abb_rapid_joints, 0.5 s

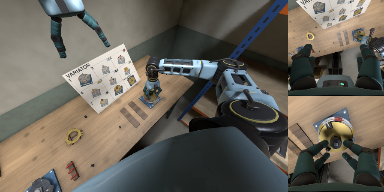R joints 63 59 -78 109 -103 87 -36, 419 -249 90, -9 0 -100, -9 -100 1, 35, tips 19 -26 131, 19 25 131, -19 25 131, -19 -25 131. L joints 137 1 -115 59 -39 98 -39, 473 -4 454, 0 0 -100, 0 -100 0, 112, tips 19 66 131, 19 -66 131, -19 -66 131, -19 66 131. Torso joints 782. Base. Camera 117 -34 619, 49 -25 -83, -45 -89 0
T_ROB_R: MoveAbsJ [62.8,59.5,-77.5,109.3,-102.8,87.3,-36.2], vmax, fine, tool0;
T_ROB_R: g_MoveTo 34.8;
T_ROB_R: Set_thumb [18.9,-25.7,131.3];
T_ROB_R: Set_index [18.6,25.3,130.9];
T_ROB_R: Set_middle [-18.6,24.5,130.7];
T_ROB_R: Set_ring [-18.6,-24.9,131.3];
T_ROB_L: MoveAbsJ [136.8,1.3,-114.9,59.1,-39.4,98.0,-39.3], vmax, fine, tool0;
T_ROB_L: g_MoveTo 111.7;
T_ROB_L: Set_thumb [18.6,66.1,131.0];
T_ROB_L: Set_index [18.6,-66.1,131.0];
T_ROB_L: Set_middle [-18.6,-66.1,131.0];
T_ROB_L: Set_ring [-18.6,66.1,131.0];
Set_torso [781.6];
Set_base [0.0,0.0,0.0];

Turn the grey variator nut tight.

T_ROB_R: MoveAbsJ [66.4,59.8,-81.9,109.4,-107.3,87.3,-112.7], vmax, fine, tool0;
T_ROB_R: g_MoveTo 35.1;
T_ROB_R: Set_thumb [18.9,-26.2,131.2];
T_ROB_R: Set_index [18.6,25.8,130.9];
T_ROB_R: Set_ring [-18.6,-25.2,131.4];
Set_base [-0.1,-0.1,0.0];
